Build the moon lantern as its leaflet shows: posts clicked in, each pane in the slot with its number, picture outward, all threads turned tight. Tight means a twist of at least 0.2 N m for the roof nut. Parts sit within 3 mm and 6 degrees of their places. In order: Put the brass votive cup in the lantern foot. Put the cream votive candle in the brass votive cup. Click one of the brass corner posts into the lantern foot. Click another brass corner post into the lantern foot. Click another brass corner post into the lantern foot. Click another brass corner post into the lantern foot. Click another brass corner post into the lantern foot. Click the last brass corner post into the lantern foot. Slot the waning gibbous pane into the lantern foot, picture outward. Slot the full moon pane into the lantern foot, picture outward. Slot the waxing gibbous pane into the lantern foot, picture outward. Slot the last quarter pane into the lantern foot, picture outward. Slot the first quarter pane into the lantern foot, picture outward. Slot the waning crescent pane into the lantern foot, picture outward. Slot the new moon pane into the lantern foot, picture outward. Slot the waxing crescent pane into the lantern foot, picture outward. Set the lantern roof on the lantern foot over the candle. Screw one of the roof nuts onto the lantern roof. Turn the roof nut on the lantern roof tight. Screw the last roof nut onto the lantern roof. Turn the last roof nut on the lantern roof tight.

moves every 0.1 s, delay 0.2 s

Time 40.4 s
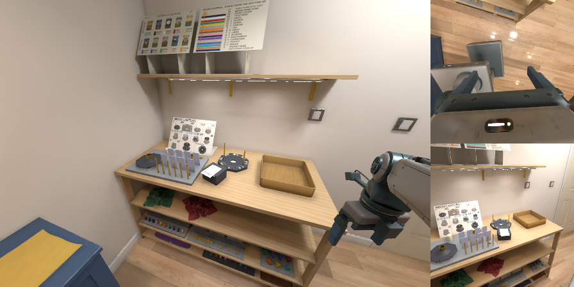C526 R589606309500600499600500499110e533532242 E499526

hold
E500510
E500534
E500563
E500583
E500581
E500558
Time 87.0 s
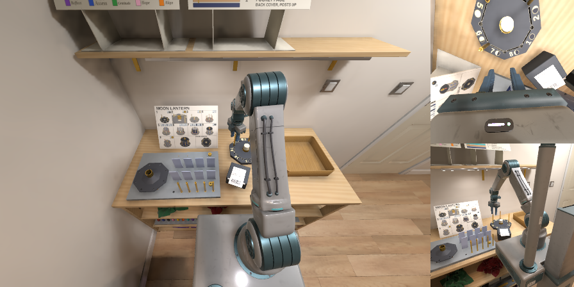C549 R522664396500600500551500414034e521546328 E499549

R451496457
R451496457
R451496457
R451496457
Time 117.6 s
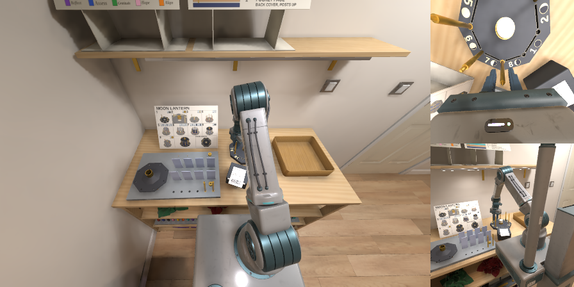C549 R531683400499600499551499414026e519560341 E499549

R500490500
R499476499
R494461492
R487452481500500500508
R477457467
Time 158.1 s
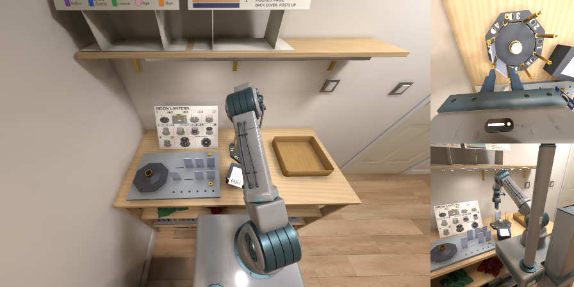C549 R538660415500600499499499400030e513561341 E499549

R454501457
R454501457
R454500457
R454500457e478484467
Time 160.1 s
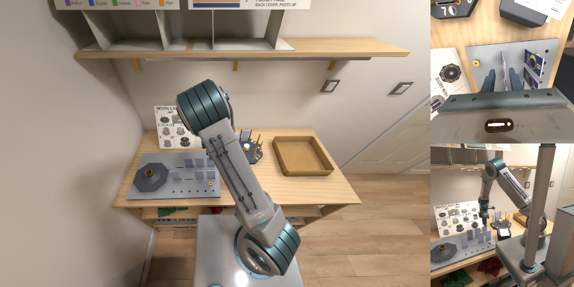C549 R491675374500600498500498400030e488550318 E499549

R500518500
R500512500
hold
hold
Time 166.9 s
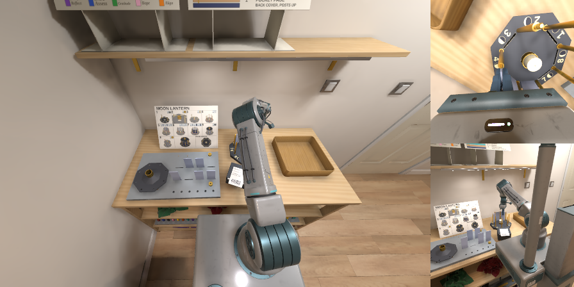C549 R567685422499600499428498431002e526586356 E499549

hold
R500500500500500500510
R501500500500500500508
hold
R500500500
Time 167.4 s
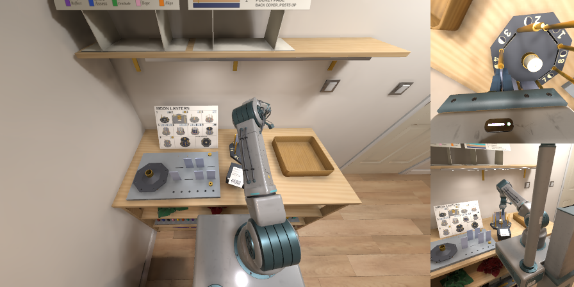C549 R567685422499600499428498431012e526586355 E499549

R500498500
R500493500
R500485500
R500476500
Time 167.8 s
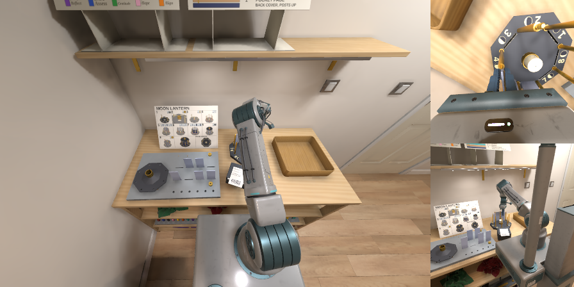C549 R567684422499600499428499431012e526585355 E499549

R497464498500500500514
R492451495500498500500
R479452488500495500500
R462466478500491500500
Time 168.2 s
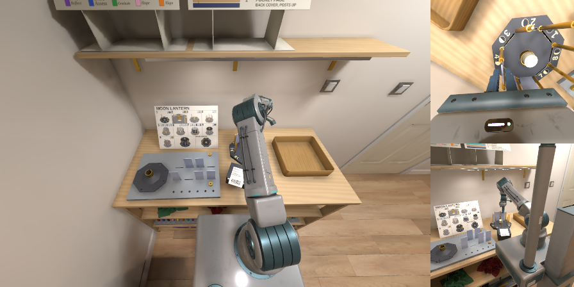C549 R565670422499600499429499430024e524577352 E499549

R448483471499487500506
R442494468499485500500
R441499467500485500500e464475471
R441501467500485500500e467478470
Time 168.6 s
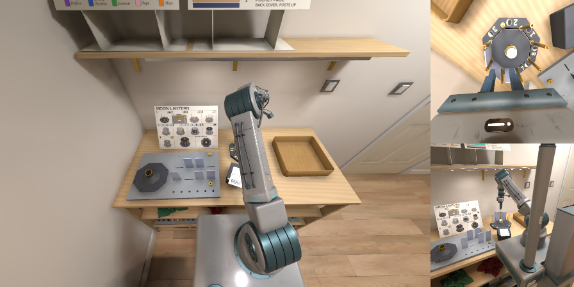C549 R550660413499600499439499421030e512562341 E499549

R441500467499485500500
R441500468499485500500
R441500468500486500500
R441501467500486500500
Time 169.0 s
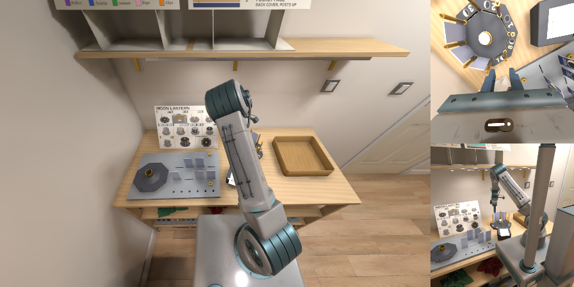C549 R525660400500600499458499409030e499553329 E499549

R441501467499485500500
R441500468499485500500
R442501469500486500500
R443504469500486501500
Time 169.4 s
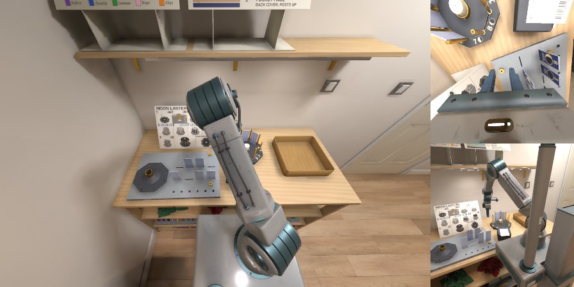C549 R500660388500600499478499402030e491547317 E499549

R451510473499488501500
R462518479499490500500
R476524487500494500500
R488524494500497500500
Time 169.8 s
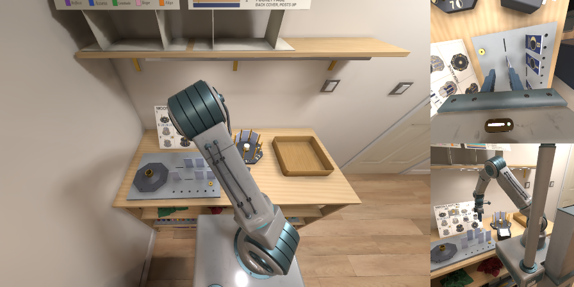C549 R478663376500600498496498400030e484547310 E499549

R497518498
R500509500
hold
hold
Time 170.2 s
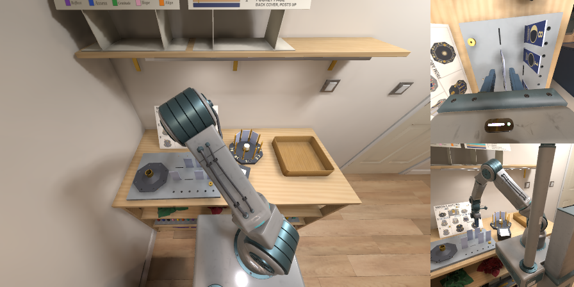C549 R474672374500600498500498400030e481551312 E499549

R501509500
R501520501
R501526501
R500525501
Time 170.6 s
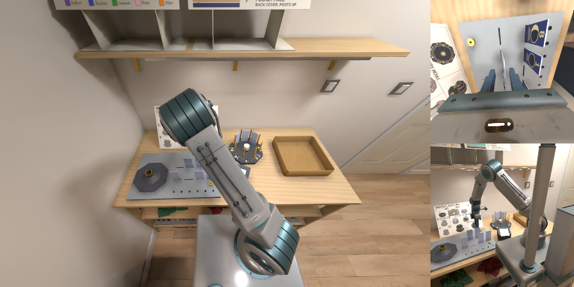C549 R474674374500600498500498400030e480553314 E499549

R500520500
R500516500
R501509500
R501503500
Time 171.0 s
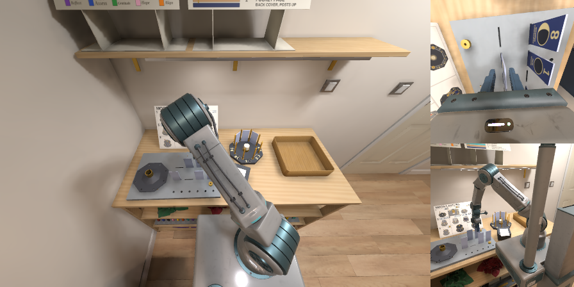C549 R474683374500600498500498400030e478557318 E499549

hold
R500499500500500500470
hold
hold
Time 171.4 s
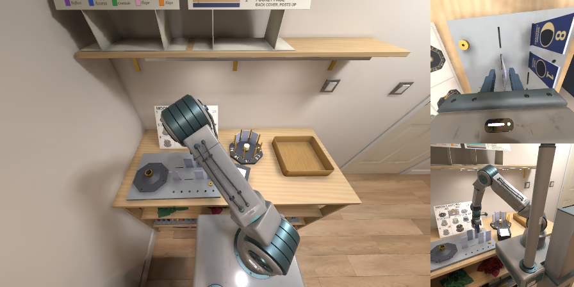C549 R474685374500600498500498400030e478558319 E499549

hold
hold
hold
R500487499
R501472500
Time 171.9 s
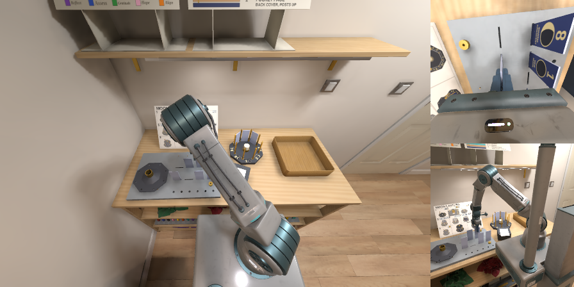C549 R474685374500600499500499400002e478558318 E499549

R506455502500496500500
R513447507500490500500
R527448516500480500500e526475491
R539456524500471500500
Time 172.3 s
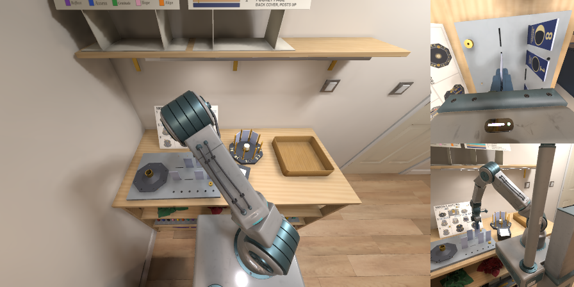C549 R476672375500600499504499400002e484549312 E499549

R547466530500465500500
R549474531500463500500
R549479531500462500500
R549481531500462500500
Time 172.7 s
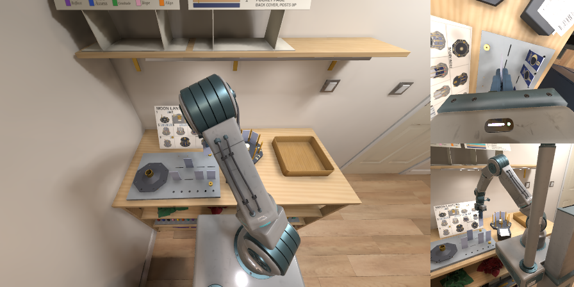C549 R494654386500600499550499414002e497543315 E499549

R549482531500462500500
R549483530500463500500
R547483529500464500500
R544486528500465500500
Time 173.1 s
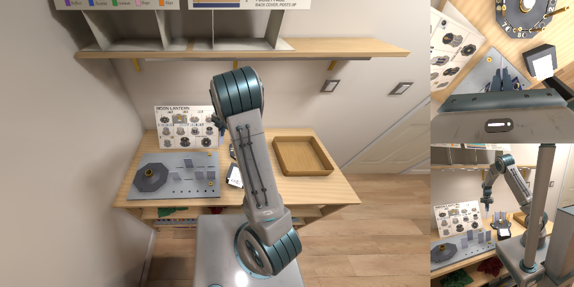C549 R514646398499600499588500452002e511543323 E499549

R537495523500470500500
R529505518500477500500
R517511511501487500500
R508512505501494500500
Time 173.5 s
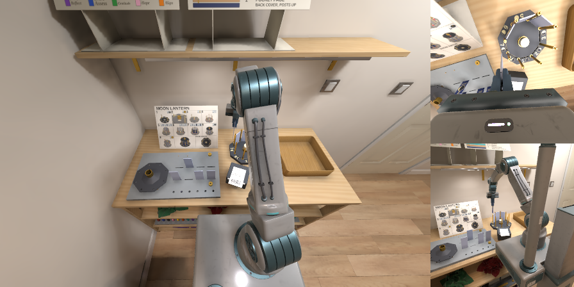C549 R528643407499600498599501489002e521547329 E499549

R502508501
hold
hold
hold
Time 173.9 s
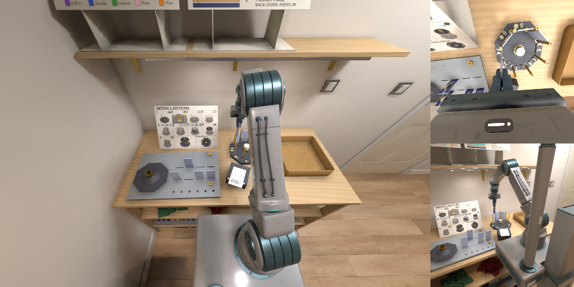C549 R532647409499600499600501498002e522548331 E499549

R498508500
R498518500
R498532500
R499541500
R500545499
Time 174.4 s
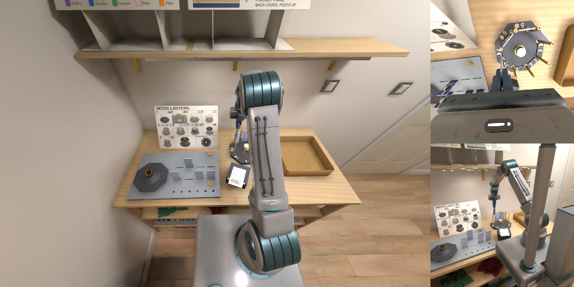C549 R531652409499600499600501497002e522551334 E499549

R500543500
R500537500
R500530500
R500522500
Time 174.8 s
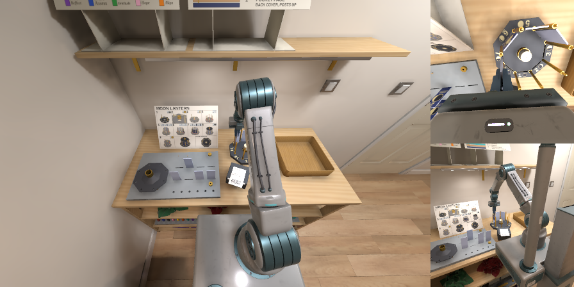C549 R531670409499600499600501497002e522558340 E499549

R500515500500499499500
R500507500
R500502500500500500500
hold
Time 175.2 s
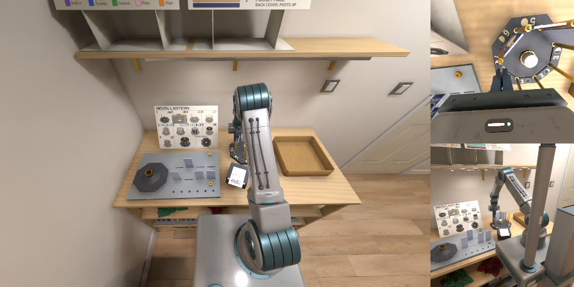C549 R531678409499600499600501498002e522562343 E499549

hold
hold
hold
R500501500
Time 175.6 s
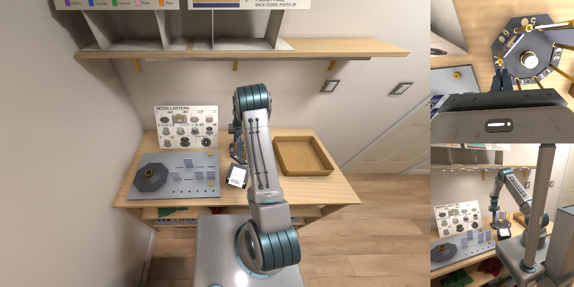C549 R531679409499600499600501498002e522562343 E499549

R501504500
R500505500
R500505500
R500505500
R501506500
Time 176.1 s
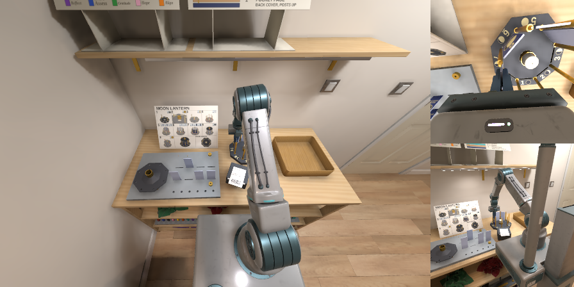C549 R531680409499600499600501498002e522563344 E499549

R501505500
R501505500
R501505499
R501506500
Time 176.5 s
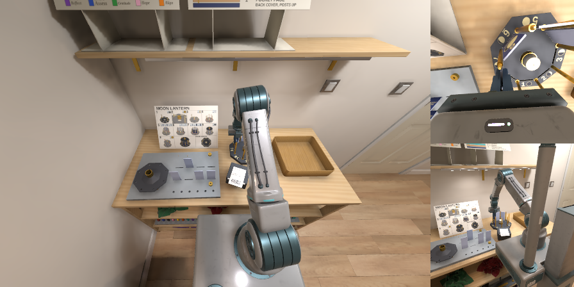C549 R531682409499600499600501498002e522564345 E499549

R501505500
hold
R500500500
R501500500
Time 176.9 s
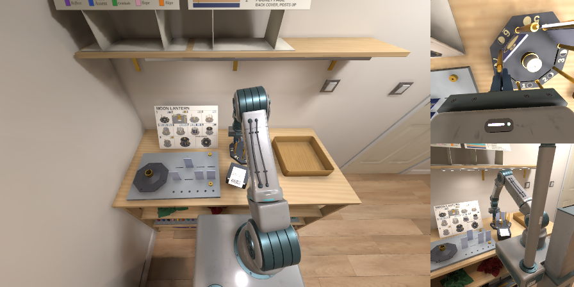C549 R531684409499600499600501498002e522565345 E499549

hold
hold
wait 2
R501500500500500499510
R501500500500500499508
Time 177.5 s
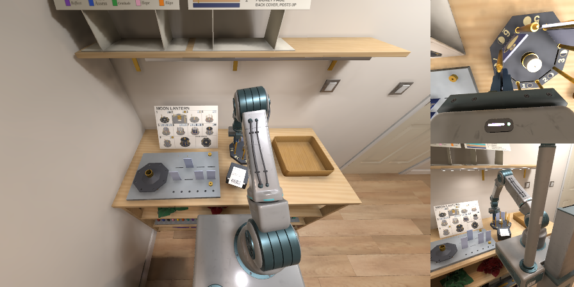C549 R531684409499600499600501498002e523565345 E499549

hold
R500497500
R500493500
R500484499
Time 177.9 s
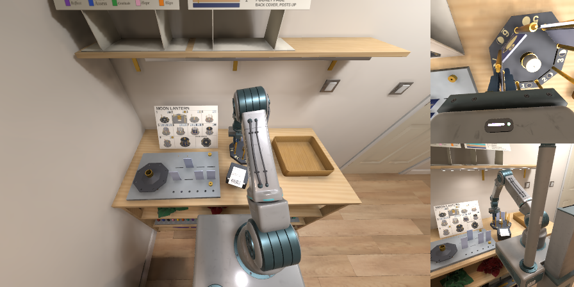C549 R532684409499600499600501498010e522565345 E499549

R499474499500500500514
R496460497500498500500
R491449494500496500500
R477454485500489500500
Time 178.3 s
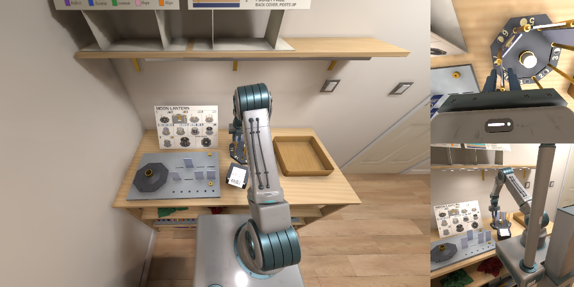C549 R531674408500600499600500499024e522559341 E499549

R460470474499480500506
R446487466499473500500
R443496463500471500500
R443500463500471500500
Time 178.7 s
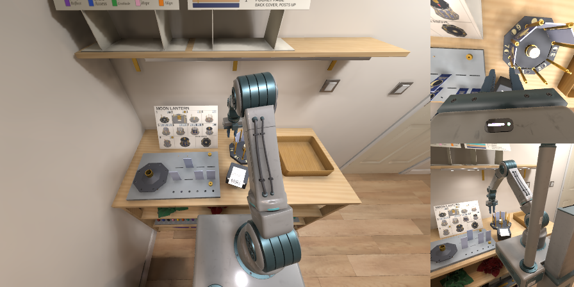C549 R516660399500600499597501524030e518548330 E499549

R443501463499471500500
R442501463499471500500
R442500463500471501500
R442500463500471501500
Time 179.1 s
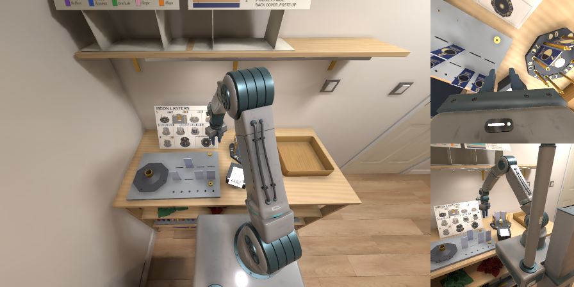C549 R493660385500600499579501561030e511543322 E499549

R443501463499471500500
R442501463499471500500
R442501463500471500500
R444502464500472500500
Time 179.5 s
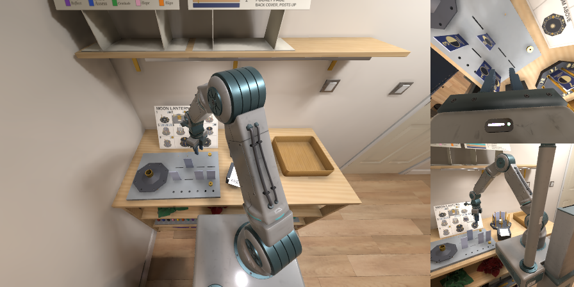C549 R468660370500600498547501588030e503541317 E499549

R446504465500473500500
R453511470500476501500
R464519477500481501500
R478524486499489500500e479514504
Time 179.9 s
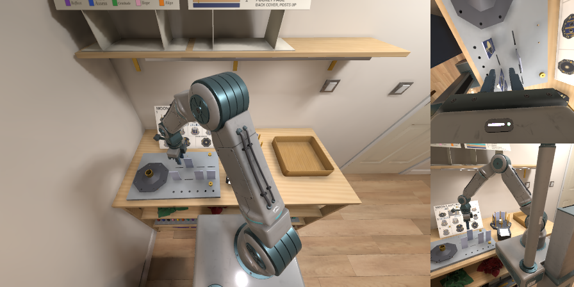C549 R446662357500600499511501599030e495543314 E499549

R490524494499495500500e484513505
R497517498e491509504
R500508500e498504503
hold
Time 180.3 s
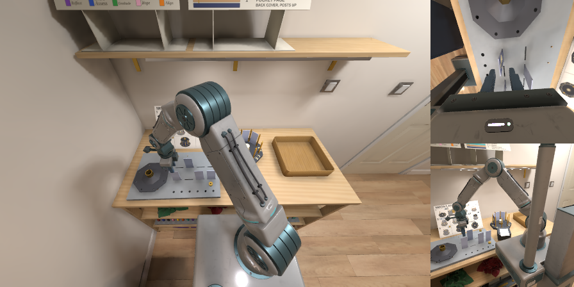C549 R440671353500600498500502600030e488549316 E499549

hold
R500501500
R499509500501500500500
R498518500501499501500
R498524500
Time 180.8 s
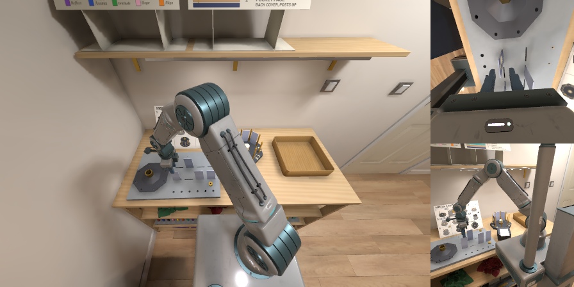C549 R440673353500600498500502600030e487550317 E499549

R500524501
R500520501
R500515501
R500508500
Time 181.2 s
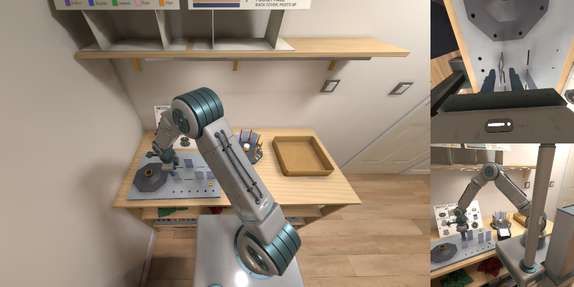C549 R440681353499600499499501600030e484555320 E499549

hold
hold
R500500500500500500470
hold
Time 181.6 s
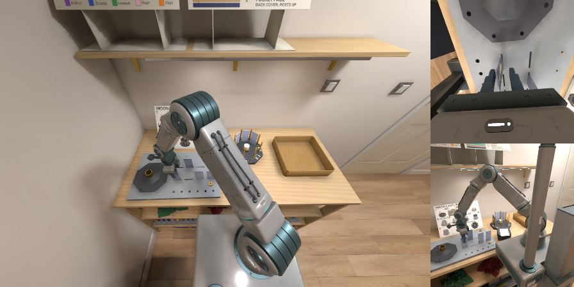C549 R439684353499600499499501600030e483556321 E499549

hold
hold
hold
hold
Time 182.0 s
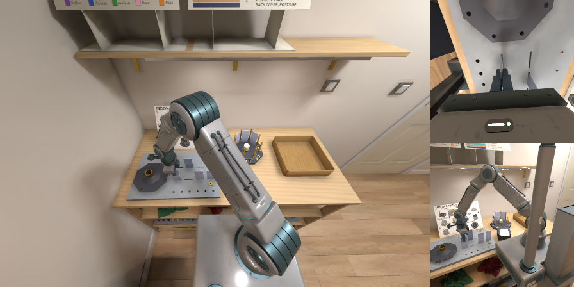C549 R439684353499600499499501600002e483556321 E499549

R500486500
R501470500
R506452502500502500500
R513444505500505500500
R527444511500509500500
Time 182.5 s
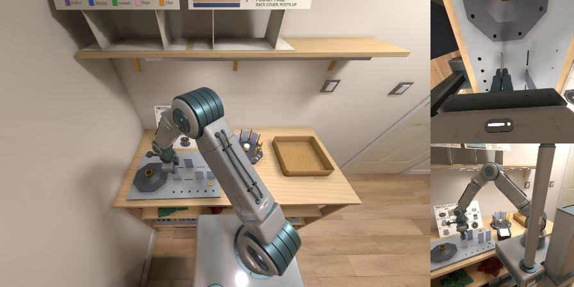C549 R440674353499600499500501600002e488550317 E499549

R541452517499514500500
R552464523499518500500
R557474526499520500500
R561483527500521499500
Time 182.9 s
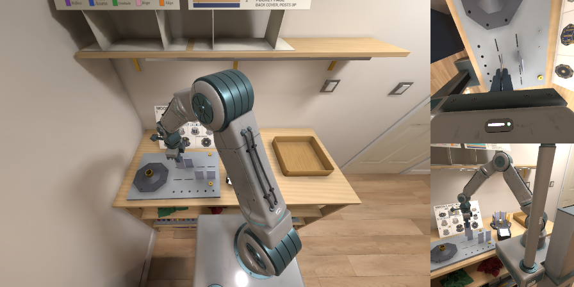C549 R455654360499600499518501598002e501538311 E499549

R563488527500522499500
R564491527500522500500
R563492528500522500500
R563493528500522500500
